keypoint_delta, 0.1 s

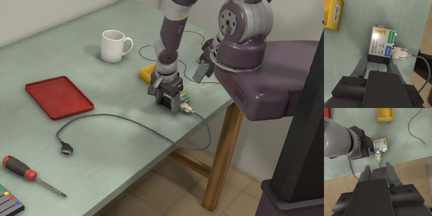R 249 827 1430, -26 94 22, 63 -1 77, 45. L 160 967 1460, 17 96 20, 78 0 -63, 55. Camera 986, 8 56 83, 99 -15 0

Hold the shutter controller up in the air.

R500500500 L496472504492500506507500494
